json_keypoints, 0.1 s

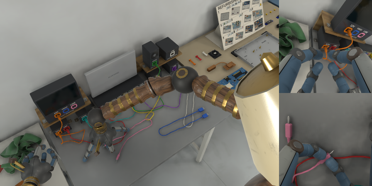R 675 184 4, 0 0 -100, 100 5 0, 5, tips 0 -11 163, 134 0 168, 0 13 163, -137 0 165. L 746 457 149, 81 -40 -44, 30 -37 88, 25, tips 0 23 179, 22 0 179, 0 -22 179, -22 0 179. Base. Camera 87 302 1184, 52 -31 -80, -56 -83 -5
{"right": {"points": [675.1, 184.3, 124.5, 662.7, 183.1, 4.5, 687.3, 184.4, 4.5], "thumb": [0.0, -11.2, 163.2], "index": [133.8, 0.1, 167.8], "middle": [0.2, 13.1, 163.0], "ring": [-137.1, 0.2, 164.8]}, "left": {"points": [649.4, 504.9, 201.0, 752.8, 449.0, 168.4, 739.6, 465.4, 129.0], "thumb": [0.0, 22.6, 179.0], "index": [21.8, -0.2, 178.6], "middle": [0.3, -21.7, 178.7], "ring": [-22.0, -0.1, 178.5]}, "base": [0.0, 0.0, 0.000]}

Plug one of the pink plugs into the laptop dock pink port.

{"right": {"points": [675.1, 184.3, 124.4, 664.9, 183.4, 4.4, 684.9, 184.5, 4.4], "thumb": [0.0, -5.0, 159.1], "index": [128.8, 0.1, 170.8], "middle": [0.0, 2.8, 156.3], "ring": [-129.1, 0.2, 169.8]}, "left": {"points": [649.5, 505.0, 200.8, 753.0, 449.0, 168.3, 739.7, 465.4, 128.8], "thumb": [0.0, 22.2, 178.1], "index": [22.1, -0.3, 178.8], "middle": [0.3, -22.0, 178.9], "ring": [-22.3, -0.2, 178.7]}, "base": [0.0, 0.1, 0.000]}
